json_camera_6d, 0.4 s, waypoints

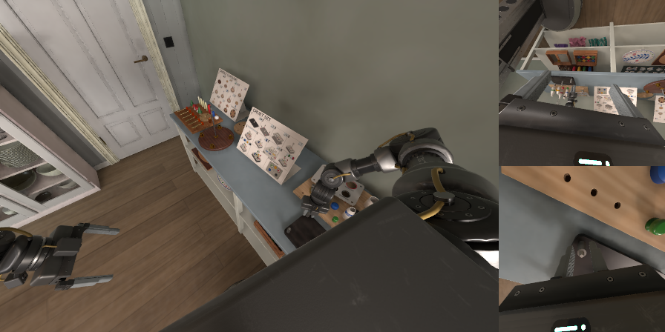R 289 232 818, 0 64 77, 97 20 -16, 28. L -375 234 452, 54 38 75, -33 -72 61, 110. Base. Camera 815, 0 -65 -76
{"right": {"position": [0.289, 0.232, 0.818], "rotation": [0.255, -0.742, 0.621, 0.967, 0.198, -0.161], "gripper": 0.028}, "left": {"position": [-0.375, 0.234, 0.452], "rotation": [-0.773, 0.576, 0.266, -0.328, -0.723, 0.608], "gripper": 0.110}, "base": [0.000, 0.000, 0.000]}

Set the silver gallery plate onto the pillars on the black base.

{"right": {"position": [0.292, 0.206, 0.792], "rotation": [0.255, -0.738, 0.624, 0.967, 0.192, -0.167], "gripper": 0.031}, "left": {"position": [-0.374, 0.234, 0.452], "rotation": [-0.775, 0.572, 0.268, -0.324, -0.724, 0.609], "gripper": 0.110}, "base": [0.000, 0.000, 0.000]}
